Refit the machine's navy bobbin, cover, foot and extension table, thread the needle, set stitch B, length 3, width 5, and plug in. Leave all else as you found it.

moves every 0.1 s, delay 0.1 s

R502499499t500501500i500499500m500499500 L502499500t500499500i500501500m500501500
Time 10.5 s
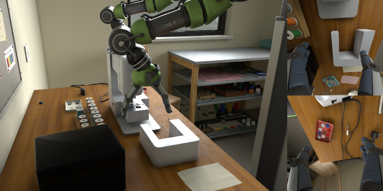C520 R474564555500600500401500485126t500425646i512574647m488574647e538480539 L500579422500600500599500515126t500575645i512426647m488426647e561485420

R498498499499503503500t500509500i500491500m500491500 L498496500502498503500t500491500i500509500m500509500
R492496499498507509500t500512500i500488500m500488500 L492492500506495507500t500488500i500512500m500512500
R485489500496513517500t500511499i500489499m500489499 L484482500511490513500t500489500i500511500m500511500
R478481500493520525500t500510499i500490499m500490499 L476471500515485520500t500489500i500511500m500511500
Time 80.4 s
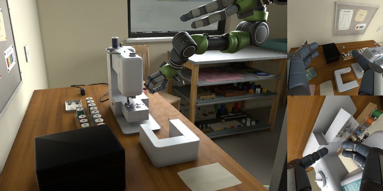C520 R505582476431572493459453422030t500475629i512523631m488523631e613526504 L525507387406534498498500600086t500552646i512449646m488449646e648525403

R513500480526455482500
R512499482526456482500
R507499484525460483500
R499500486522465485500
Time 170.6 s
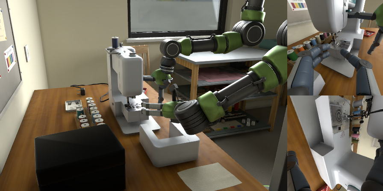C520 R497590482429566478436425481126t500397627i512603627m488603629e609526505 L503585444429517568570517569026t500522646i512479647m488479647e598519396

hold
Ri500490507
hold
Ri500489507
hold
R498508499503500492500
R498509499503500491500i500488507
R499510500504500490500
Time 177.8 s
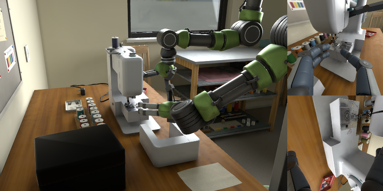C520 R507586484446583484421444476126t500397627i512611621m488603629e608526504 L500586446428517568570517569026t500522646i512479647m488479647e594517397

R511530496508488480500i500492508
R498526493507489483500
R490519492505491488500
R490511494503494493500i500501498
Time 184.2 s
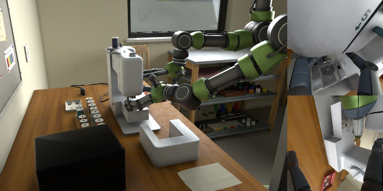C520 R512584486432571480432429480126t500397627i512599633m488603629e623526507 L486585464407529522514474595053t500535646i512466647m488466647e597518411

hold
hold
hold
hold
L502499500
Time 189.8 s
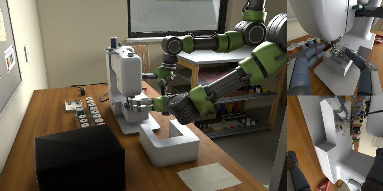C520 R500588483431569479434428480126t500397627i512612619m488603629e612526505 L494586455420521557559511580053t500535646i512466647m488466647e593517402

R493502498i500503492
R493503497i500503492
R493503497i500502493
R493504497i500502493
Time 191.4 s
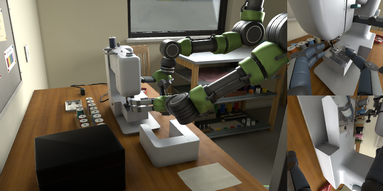C520 R499592482431569479434428480126t500397627i512610621m488603629e609526505 L494586455420521557559511580053t500535646i512466647m488466647e593517402

Ri500506488
Ri500507487
Ri500508486
R495494498i500509485
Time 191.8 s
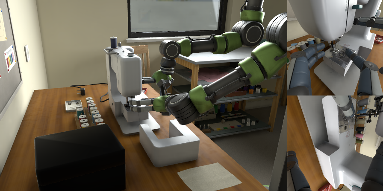C520 R499592482432570479433429480126t500397627i512607625m488603629e609526505 L494586455420521557559511580053t500535646i512466647m488466647e593517402

R496492498i500510484
R498492499i500510484
R498492499i500510484
R498492499i500511483
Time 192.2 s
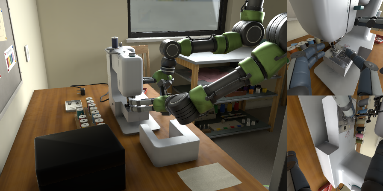C520 R499592482432570479433429480126t500397627i512604627m488603629e610526505 L494586455420521557559511580053t500535646i512466647m488466647e593517402

R499492499i500511483
R499492499i500511483
R500492499i500511483
R500492500i500511483
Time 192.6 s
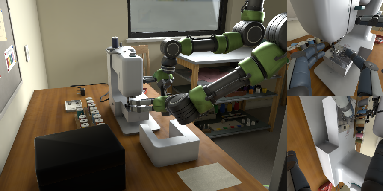C520 R500591483432571480432429480126t500397627i512604628m488603629e610526505 L494586455420521557559511580053t500535646i512466647m488466647e593517402

R501493500i500511483
R501493500i500510484
R501494500i500509485
R501494500i500508486
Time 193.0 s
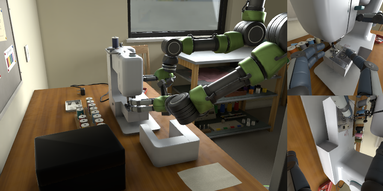C520 R501590483432570480433429480126t500397627i512607625m488603629e612526505 L494586455420521557559511580053t500535646i512466647m488466647e593517402

R502495500i500507488
R504495501i500505490
R506496501i500503492
R506496502i500503492
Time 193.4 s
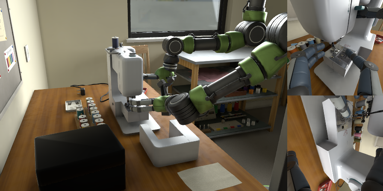C520 R502589483432570479433429480126t500397627i512613618m488603629e613526505 L494586455420521557559511580053t500535646i512466647m488466647e593517402

Ri500503492
Ri500494505
Ri500492508
Ri500492508
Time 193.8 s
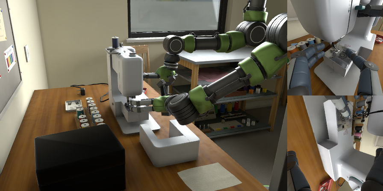C520 R503588483432571480432429480126t500397627i512613618m488603629e614526505 L493586455420521557559511580053t500535646i512466647m488466647e594517402

Ri500496503
hold
hold
R503495500i500503497
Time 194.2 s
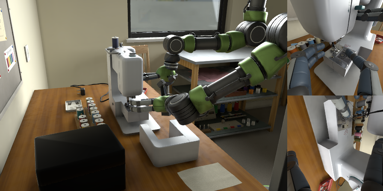C520 R503588484432571480432429480126t500397627i512600632m488603629e614526505 L494586455420521557559511580053t500535646i512466647m488466647e594517402

R504491500
R503488500
R500488499
R497490498
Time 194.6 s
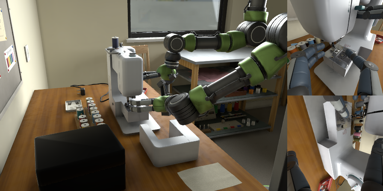C520 R504586484432571480432429480126t500397627i512599633m488603629e615526506 L494586455420521557559511580053t500535646i512466647m488466647e594517402

R495493498
R495496498
R496498498
R497500499i500506494
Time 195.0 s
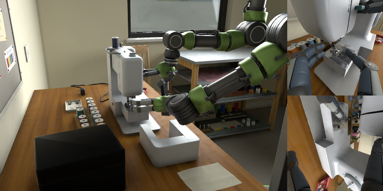C520 R502584483432571480432429480126t500397627i512599633m488602629e614526505 L494586455420521557559511580053t500535646i512466647m488466647e594517402

R498502499i500507492m500500499
R498503499i500508491
R498505499i500508490
R498505499i500507491
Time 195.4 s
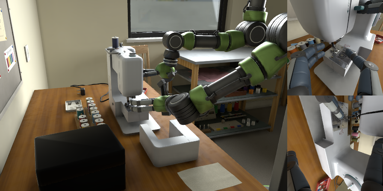C520 R502584483432570480433429480126t500397627i512600631m488602629e613526505 L494586455420521557559511580053t500535646i512466647m488466647e593517402

R498505499i500506491
R498505499i500506490
R497506499i500507489
R497506499i500508488
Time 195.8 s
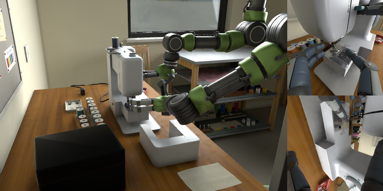C520 R502586483431570479433428480126t500397627i512605627m488600630e613526505 L494586455420521557559511580053t500535646i512466647m488466647e593517402

R496506499i500507488
R496505498i500507488
R496505498i500506489
R499503499i500505490
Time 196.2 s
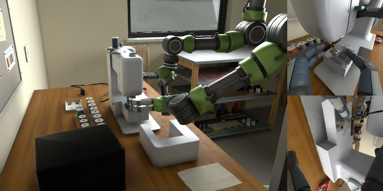C520 R502588483431570479433428480126t500397627i512611621m488600630e613526505 L494586455420521557559511580053t500535646i512466647m488466647e593517402

R501501500i500504491
R504498501i500503492
R506495501i500503493
R505490501i500503493
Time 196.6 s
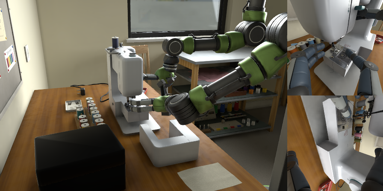C520 R502589483432570479433429480126t500397627i512613618m488600630e613526505 L494586455420521557559511580053t500535646i512466647m488466647e593517402

R504487501i500503493
R502487501i500495505
R501489500i500494507
R500492500i500494505
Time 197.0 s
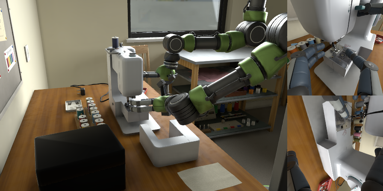C520 R503586483432571480432429480126t500397627i512610621m488600630e614526505 L494586455420521557559511580053t500535646i512466647m488466647e594517402

Ri500495504
Ri500497502
Ri500500499
hold
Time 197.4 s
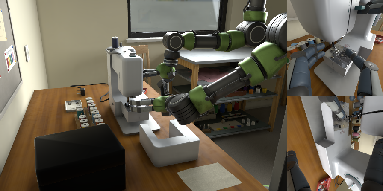C520 R503585483432571480432429480126t500397627i512600632m488600630e614526505 L494586455420521557559511580053t500535646i512466647m488466647e594517402

hold
R500500499499500505500
R497501498498500509500
R495502497496500513500
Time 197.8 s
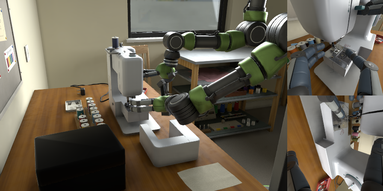C520 R502585483431569480434428480126t500397627i512598633m488600630e614526505 L494586455420521557559511580053t500535646i512466647m488466647e594517402

R492502496496500514500
R493501497497500511500
R494500498
R495499498499500503500
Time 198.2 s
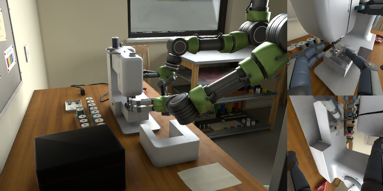C520 R500585482423560477443420483126t500397627i512598633m488600630e618526506 L494586455420521557559511580053t500535646i512466647m488466647e594517402

Rm500503498
Ri500507494
R499498499i500507493m500504497
Ri500507492m500505496
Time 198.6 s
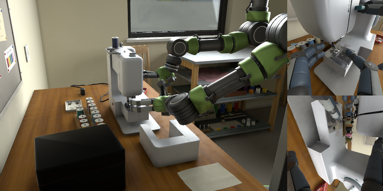C520 R499585482422558477445418483126t500397627i512600632m488600631e618526506 L494586455420521557559511580053t500535646i512466647m488466647e594517402

Ri500506492m500505495
Ri500507491m500505495
Ri500507490m500506495
Ri500508488m500506495
Ri500510486m500506495
R499497499i500512483m500506494
R499498500500500500500i500513481m500506494
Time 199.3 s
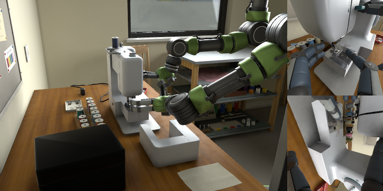C520 R499586482422558477444419483126t500397627i512602630m488601630e617526506 L494586455420521557559511580053t500535646i512466647m488466647e594517402

R499499500500500499500i500513481
R499500500501500498500i500512482
R500501500501500496500i500511483m500502498
R501501500501501495500i500510483m500500499
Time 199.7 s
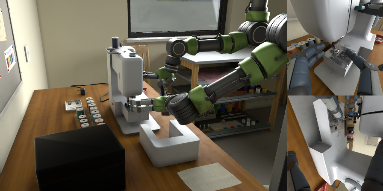C520 R499587482423560477443420482126t500397627i512605627m488603628e617526506 L494586455420521557559511580053t500535646i512466647m488466647e594517402

R502501500502501494500i500509485m500499501
R502502501502501494500i500508486
R502502501502500493500i500507487
R501502500502500493500i500506488
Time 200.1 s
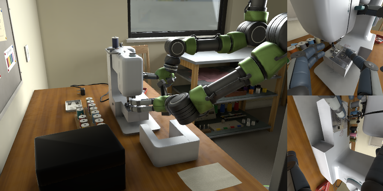C520 R500588482426564479439423481126t500397627i512610621m488602629e615526506 L494586455420521557559511580053t500535646i512466647m488466647e593517402

R501502500502500493500i500505490
R500502500502500494500i500503492
R499502500502500494500i500503492
Ri500502493
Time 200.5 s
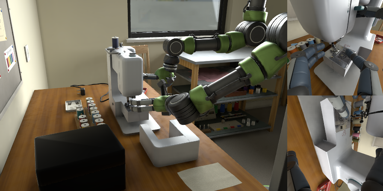C520 R501589483430568479435427480126t500397627i512613618m488602629e613526505 L494586455420521557559511580053t500535646i512466647m488466647e593517402

R498501499i500502493
Ri500502493
Ri500502493
Ri500502493
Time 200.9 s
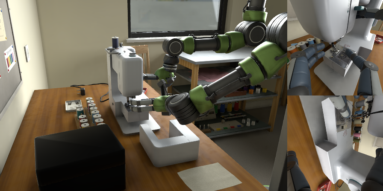C520 R501589483430569479434427480126t500397627i512613617m488602629e613526505 L494586455420521557559511580053t500535646i512466647m488466647e593517402

Ri500502493
Ri500502493
Ri500502493
Ri500502493
R499501499501501496500i500502493
R500502500501501495500i500502493
R500503500502501494500i500502493
R500503500502500494500i500502493
R500502500502500494500i500502493
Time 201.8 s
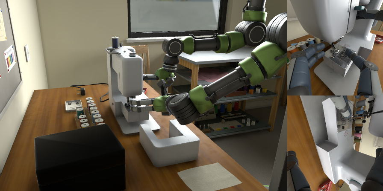C520 R502590483431570480433429480126t500397627i512613617m488602629e612526505 L494586455420521557559511580053t500535646i512466647m488466647e593517402

R500501500i500502493
R500500500501501495500i500502493
Ri500502493
Ri500502493
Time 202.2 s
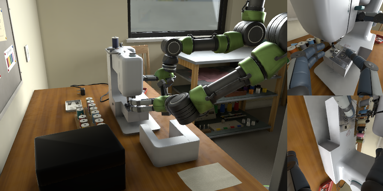C520 R502591483434572480431431479126t500397627i512613618m488602629e611526505 L494586455420521557559511580053t500535646i512466647m488466647e593517402

Ri500502493
Ri500503493
Ri500503493
Ri500503492
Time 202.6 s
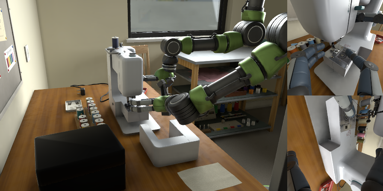C520 R502591483435573481430432479126t500397627i512613618m488602629e611526505 L494586455420521557559511580053t500535646i512466647m488466647e593517402

Ri500503492
Ri500503492
R498499499i500503492
R499500499i500503492
R501499500i500503492
R504498501i500503492
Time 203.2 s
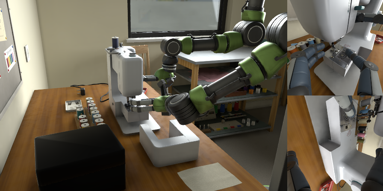C520 R502591483435573481430432479126t500397627i512613618m488602629e611526505 L494586455420521557559511580053t500535646i512466647m488466647e593517402

R507496502500500499500i500503492
R509495502500500501500i500503492
R507491502499500503500i500503492
R504488501499500504500i500494505
